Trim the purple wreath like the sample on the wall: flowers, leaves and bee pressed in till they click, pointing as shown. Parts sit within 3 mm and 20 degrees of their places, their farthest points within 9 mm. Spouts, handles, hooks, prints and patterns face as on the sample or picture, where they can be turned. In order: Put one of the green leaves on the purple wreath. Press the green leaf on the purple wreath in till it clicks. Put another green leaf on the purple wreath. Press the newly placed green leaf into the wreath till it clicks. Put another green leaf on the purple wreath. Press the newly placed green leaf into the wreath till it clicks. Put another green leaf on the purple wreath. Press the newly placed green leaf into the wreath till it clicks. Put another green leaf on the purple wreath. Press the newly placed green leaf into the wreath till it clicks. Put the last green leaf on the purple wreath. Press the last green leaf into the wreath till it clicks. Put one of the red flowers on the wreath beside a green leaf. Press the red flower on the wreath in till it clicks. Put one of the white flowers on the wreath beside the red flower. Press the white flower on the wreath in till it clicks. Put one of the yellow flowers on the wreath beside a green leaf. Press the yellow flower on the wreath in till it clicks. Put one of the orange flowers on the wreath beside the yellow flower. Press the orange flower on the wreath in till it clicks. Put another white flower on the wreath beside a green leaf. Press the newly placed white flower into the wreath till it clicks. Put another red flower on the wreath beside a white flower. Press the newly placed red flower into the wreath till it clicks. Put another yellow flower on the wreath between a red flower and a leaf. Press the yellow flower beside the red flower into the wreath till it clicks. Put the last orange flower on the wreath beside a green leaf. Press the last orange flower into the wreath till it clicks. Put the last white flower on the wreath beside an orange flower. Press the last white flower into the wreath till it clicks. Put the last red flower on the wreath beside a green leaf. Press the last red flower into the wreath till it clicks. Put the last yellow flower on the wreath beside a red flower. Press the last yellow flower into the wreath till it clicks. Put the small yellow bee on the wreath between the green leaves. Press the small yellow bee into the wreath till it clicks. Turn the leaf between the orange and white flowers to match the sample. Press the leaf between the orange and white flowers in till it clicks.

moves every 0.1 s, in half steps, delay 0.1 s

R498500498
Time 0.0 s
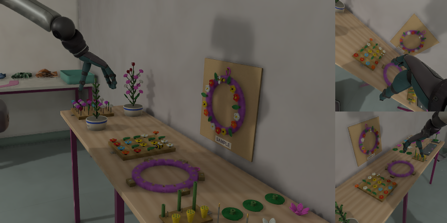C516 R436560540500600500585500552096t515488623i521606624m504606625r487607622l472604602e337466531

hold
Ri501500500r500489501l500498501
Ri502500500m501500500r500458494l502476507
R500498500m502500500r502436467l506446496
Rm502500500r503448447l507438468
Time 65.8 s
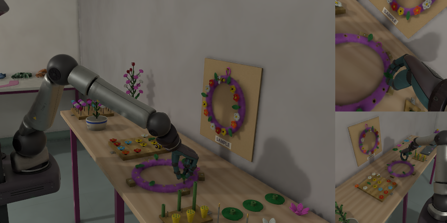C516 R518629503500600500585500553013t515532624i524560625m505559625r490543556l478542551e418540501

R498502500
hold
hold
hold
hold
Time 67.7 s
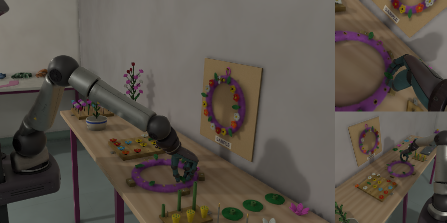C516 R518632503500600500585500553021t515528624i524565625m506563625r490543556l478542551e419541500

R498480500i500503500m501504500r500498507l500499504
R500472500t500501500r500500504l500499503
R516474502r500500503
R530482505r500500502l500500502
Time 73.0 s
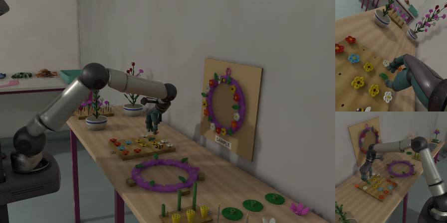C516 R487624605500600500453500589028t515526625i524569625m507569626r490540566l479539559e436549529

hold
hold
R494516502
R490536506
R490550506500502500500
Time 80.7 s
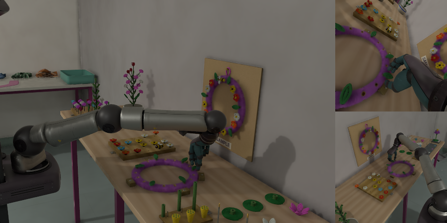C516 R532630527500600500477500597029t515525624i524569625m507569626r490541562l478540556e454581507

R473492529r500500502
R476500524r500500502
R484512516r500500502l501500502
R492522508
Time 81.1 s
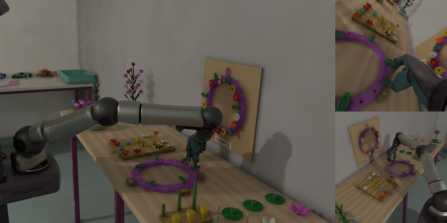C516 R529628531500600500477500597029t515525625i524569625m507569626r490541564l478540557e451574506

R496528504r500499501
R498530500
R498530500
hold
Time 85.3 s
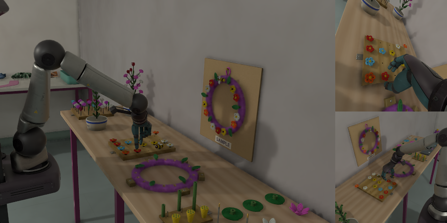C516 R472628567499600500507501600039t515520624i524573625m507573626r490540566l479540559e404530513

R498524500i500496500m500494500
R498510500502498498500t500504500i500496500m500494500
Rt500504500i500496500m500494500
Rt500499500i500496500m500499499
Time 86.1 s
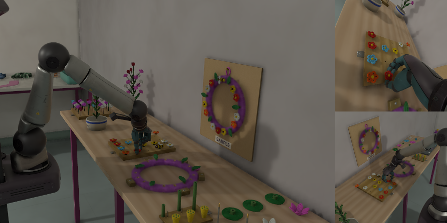C516 R472633568500600500506500600026t515525624i524567625m507565625r490540566l479540559e408532512

R498480500t501513497i499495499m500494498r500500497
R498466500r500500497l501500498
R500456498r500500497l500500498
R512448492500504500500r500500497l500500498
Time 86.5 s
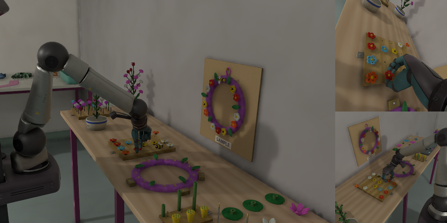C516 R472632568500600500506500600025t515527624i524568625m506565625r490540562l479540556e406531513

R528444485500506500500
R553448471500512500500r500501497l500501498
R571456461500516500500
R589468452500520500500
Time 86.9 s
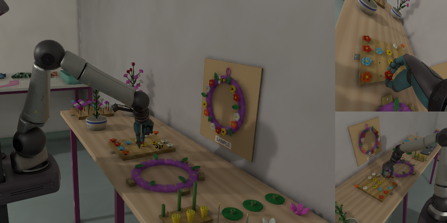C516 R475624567500600500508500600025t515527624i524568625m507565626r491540559l479540554e404530514

R603480446500524500500r499501499l500501499
R611494442500526500500
R615504442500526500500
R607512444500524498500t500512497r500501499l500501499
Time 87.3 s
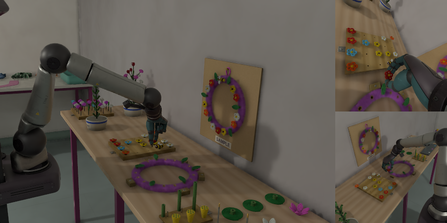C516 R489619560500600500519500598025t515527624i524568625m507565626r490541557l479541552e410533511

R597516450500522498500
R579520458500518498500t501514496i499494498m499493497r500501499l500500499
R561520469500514498500i499493498r500501499
R536516479
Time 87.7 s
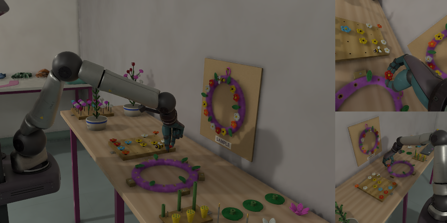C516 R506621551500600500532500595025t515527624i524568625m507565626r490542556l478542551e420539509

R518508490500506500500
Rt501512497i500495499m500494498
Rt500509498i500496499m500495498
R498500500
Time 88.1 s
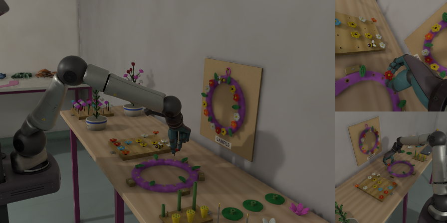C516 R512624548500600500537500593024t515527624i524568625m506565625r490543556l478542551e424541508

hold
hold
hold
R498508498
R498518498
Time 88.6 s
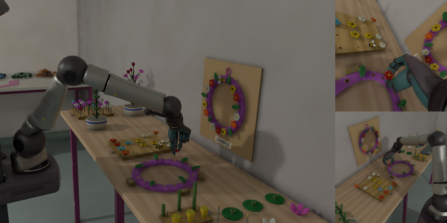C516 R512624548500600500537500593025t514527624i524568625m506565625r490543556l478542551e424541508

R498524498
R498526498
R498522500
R498520500
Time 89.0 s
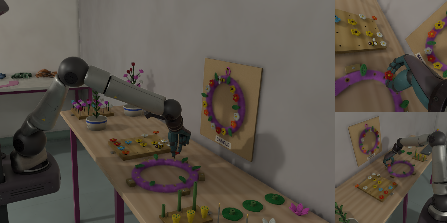C516 R512627548499600500537500593025t514527624i524568625m506565625r490543556l478542551e425542507

hold
hold
hold
hold
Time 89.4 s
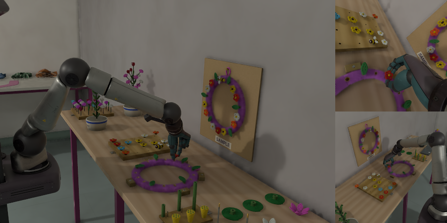C516 R512630548500600500537500593025t514527624i524568625m506565625r490543556l478542551e426543507

R498506500
R498510500t501507498m500496499
R498512500t500502500i500499500m500499500
R498510498t500499500i500501500m500501500
Rt500497500i500504500m500503500
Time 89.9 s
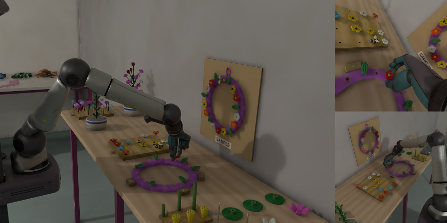C516 R512631548500600500537500593025t514526624i524568625m506565625r490543556l478542551e426543507

Rt500496500i500505500m500504500
R498496500
R498490500i500501500m500504500r500499502l500499502
R498480500t501499500m500503500r500499503l500499503
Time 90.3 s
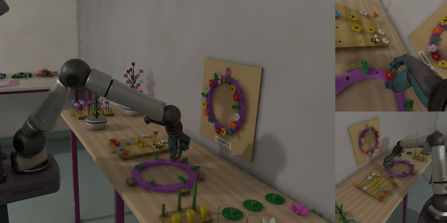C516 R512632547500600500537500593034t514522624i524572625m506569626r490543556l478542551e426544507

R500472504r500498507l501498506
R506474518l501499503
R511482534r500499503
R513494538r500500502l500500502
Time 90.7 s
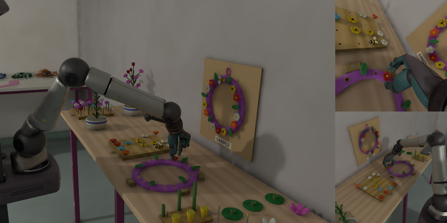C516 R512629548500600500537500593036t515521624i524572625m506572626r490540562l478540556e425543507

R511504532r500500502
R506514518
R500520510r500500502l500500502
R498526502r500500502
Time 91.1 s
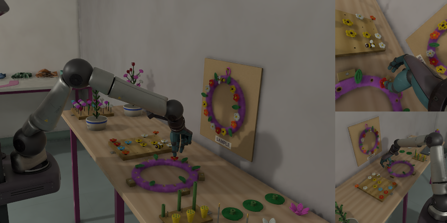C516 R514629553499600500537500593036t515521624i524572625m506572626r490540564l478540557e428544510

R498532500
R498532500
R498532500l501499501
Rt500501501
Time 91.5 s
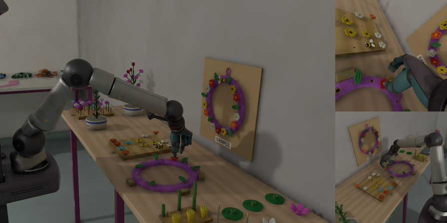C516 R514629554500600499537501593037t515520624i524572625m506572626r490540566l478540559e428544510

hold
Rt500501502
hold
R498528500t500501502
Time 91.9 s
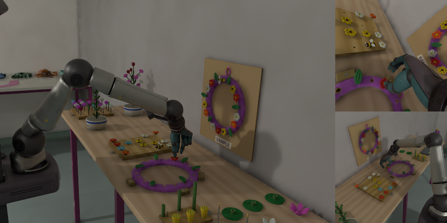C516 R514629554500600498537502593036t515521624i524572625m506572626r490540566l479539560e428544511

R498514500
R498496500
R498480498t501501500
R498468500504498498500t501500500i500501500m501502500
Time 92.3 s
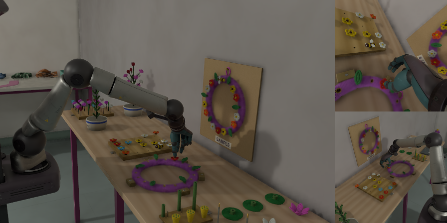C516 R514629554499600498537502593036t514521625i524572625m506572626r490540566l479539560e428544511

R494458514504496498500
R487458532502492498500t500498499
R481468558502488498500
R474476580500482500500
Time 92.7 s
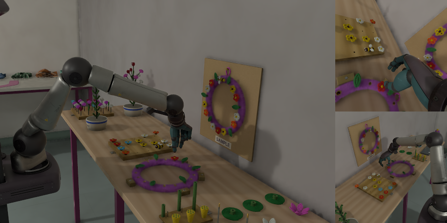C516 R514624556500600500535500594038t515521625i524573625m507574626r490540566l479539560e427543511

R468484599500478500500
R466488615500474500500
R464496623500472500500
R462502627500470500500
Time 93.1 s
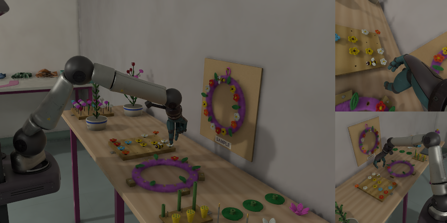C516 R510621569500600500525500597039t515520624i524573625m507574626r490540566l479539560e427542515

R464506619500472500500
R466508607500474500500
R472512587500480500500
R479512566502486500500
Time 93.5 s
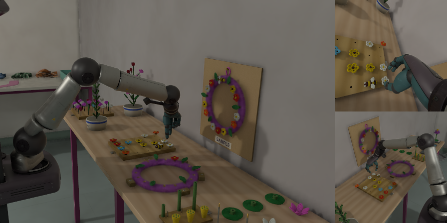C516 R504622588500600500510501600039t515520624i524573625m507574626r490540566l479539560e431544522

R485510542502492500500
hold
R496500506500498498500
hold
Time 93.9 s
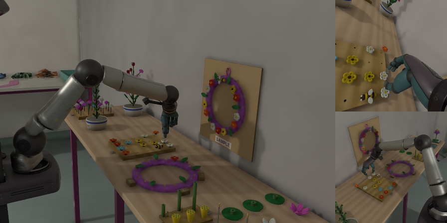C516 R502624597500600500504500600039t515520624i524573625m507574626r490540566l479539560e433546526

hold
R498518504
R496536510
R494552510
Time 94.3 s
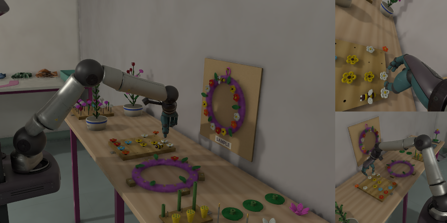C516 R502625598500600500503500600039t515520624i524573625m507574626r490540566l479539560e433546526

R494554508t500505500i500496500m500494500
R496540502
R498526500t500505500i500496500m500494500
Rt500504500i500496500m500494499
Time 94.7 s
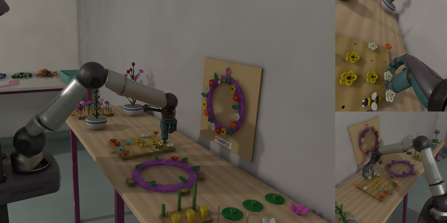C516 R501633599500600500503500600030t515524624i524570625m507569626r490540566l479539560e435548526

Rt500504500i500496500m500494499
Rt500499500i500496500m500499500
Ri500495500
Rt500505499i499499500m499497499
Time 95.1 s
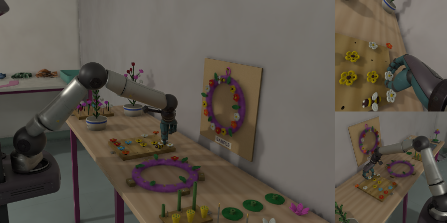C516 R501633599500600500503500600027t515524625i524566625m507567626r490540566l479539560e436548526

R498498500t501513497i499498499m499495498r500500497l500500498
R498490500t501514497i499497499m499494498l501500497
R498480500m500494498r500500497
R498466500i499495499r500500497l501501497
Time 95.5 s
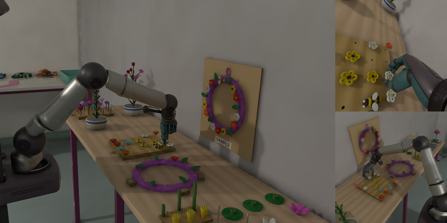C516 R501633599500600500503500600025t515526624i524566625m506566625r490540564l479539558e436548526

R498454496t500511498r500500497
R500446482500504500500r500500497l500500498
R501444462500506500500r500500497l500500498
R501448434500512500500
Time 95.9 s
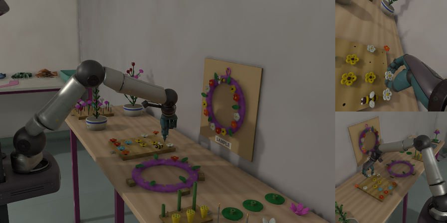C516 R501626598500600500504500600025t515526624i524566625m506566625r490540560l479539555e433546526

R502456410500516500500r500501497l500501498
R500468386500520502500
R503480368500522502500
R503494358500524500500r499501499l500501499
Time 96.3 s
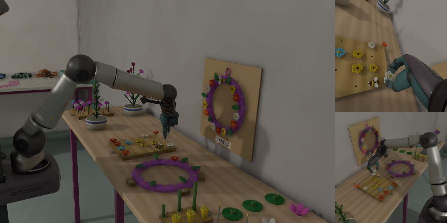C516 R502620587500600500511500599025t515526624i524566625m506566625r491541558l479540553e427541521

R503504356500524500500
R503512364500524500500
R502516376500522500500r500501499l500501499
R500520398500518500500
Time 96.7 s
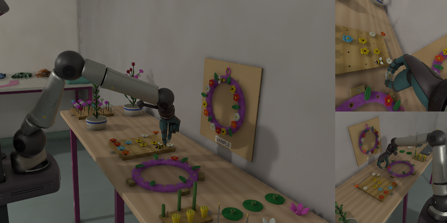C516 R502620562500600500525500597025t515526624i524566625m506566625r490542557l478541552e420538513

R500520422500514500500
R499516452
hold
hold
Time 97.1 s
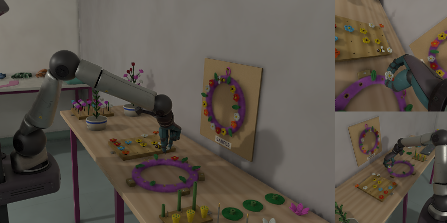C516 R503623550500600500532500595025t515526624i524566625m506566625r490542556l478542551e417537508

hold
hold
R498508500
R498516500
R498524500
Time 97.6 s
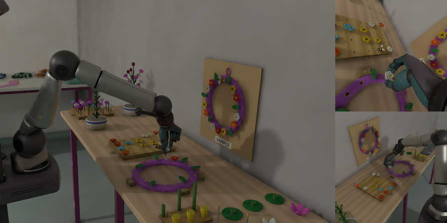C516 R503624550500600500533500595025t515526624i524566625m506566625r490542556l478542551e418537508

R498524500
R498524500
R498520500
R498514500
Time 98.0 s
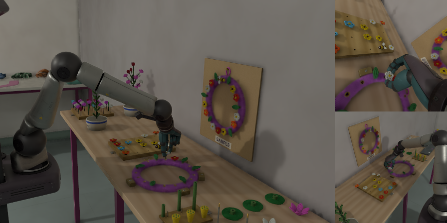C516 R503628550500600500533500595025t515526624i524566625m506566625r490542556l478542551e419538507

hold
hold
hold
R498504500
R498510500t500508498i500496499m500495499r500501500
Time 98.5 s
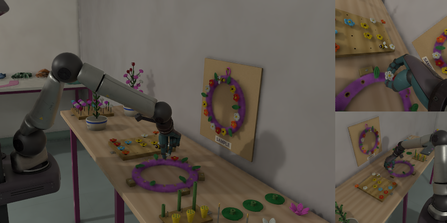C516 R503630550500600500533500595025t515526624i524566625m506566625r490542556l478542551e420539507

R498512500t500503500i500499500m500498500r500501500
R498510500t500499500i500501500m500501500r500499500
R498506500t500497500i500503500m500503500r500499500
R498502500t500495500i500505500m500505500
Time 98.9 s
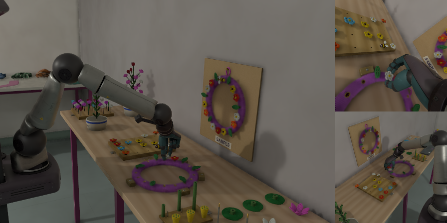C516 R503632550500600500533500595028t515525625i524567626m506567626r490542556l478542551e420539507

R498496500i500506500m500506500r500499504l500498504
R498490500t500498500i500504500m500503500l500499503
R498480500r500499507l501498506
R500474502r500499505l500500503
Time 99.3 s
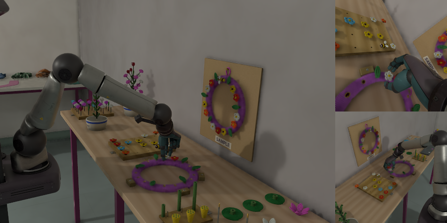C516 R503631550500600500533500595037t515521625i524573626m506573626r490541560l478541554e420539507

R506476518r500500504l500500503
R511482534r500500502l500500502
R511494538r500500502
R509502532
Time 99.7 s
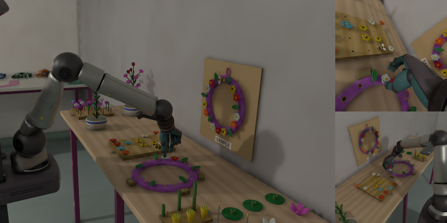C516 R504628553500600500533500595037t515521625i524573626m506573626r490540565l478540558e420539508

R504512518l500500501
R502520508
R500528502l501499501
R498532502
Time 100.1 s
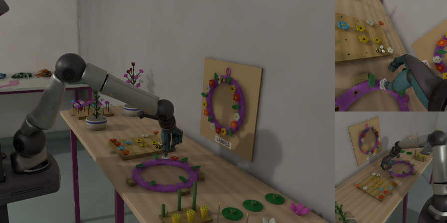C516 R505629556500600500533500595038t515520625i524573626m506573626r490540566l478540559e422540509

R498532500t500502500
Rm500500499
R498532498t500503500
Rt500503500
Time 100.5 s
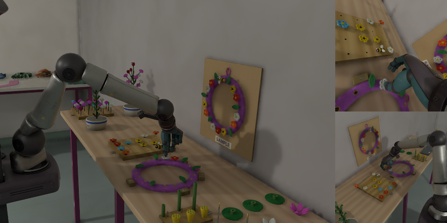C516 R505629556500600498533501594038t515519624i524573626m506572626r490540566l479539560e422540510

Rt500504500
hold
R498528500t499504501
R498512500
R498494500
R498480500
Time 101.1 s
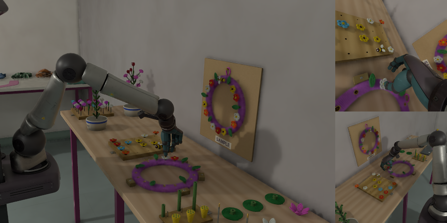C516 R505629556500600498533502594037t515520624i524573626m506572625r490540566l479539560e422540511

R498466504i500501500m500501501
R492458516504502498500t500500501m500501500
R481460532502506498500t500497500m500501500
R471468557500512500500
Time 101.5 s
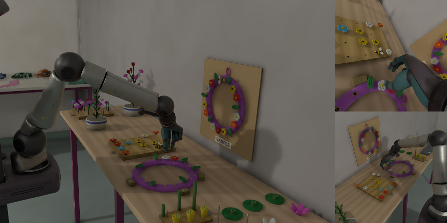C516 R505625557500600500533500594036t514523625i524573626m506573625r490540566l479539560e421539510

R460476581500516500500
R452484605500522500500
R444494619500524500500
R444502619500524500500
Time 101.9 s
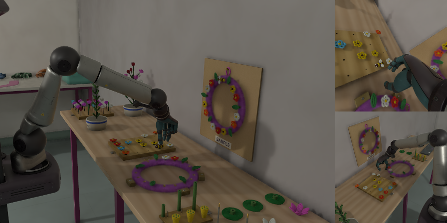C516 R499622570500600500541500591038t514520625i524574626m506574625r490540566l479539560e415535516

R448508611500522500500
R458510591502518498500
R467510569502514498500
R479508542
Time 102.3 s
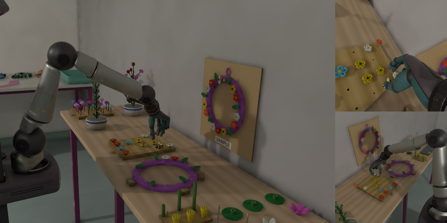C516 R491623587500600500552500586038t514520625i524574626m506574625r490540566l479539560e410531524

R488504522
R494502508500502500500
hold
hold
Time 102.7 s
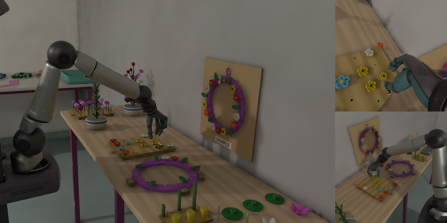C516 R489624591500600500554500584038t514520625i524574626m506574625r490540566l479539560e409531526

hold
R500518504
R502536508
R502552508
R502552506t501506500i500494500m500495500
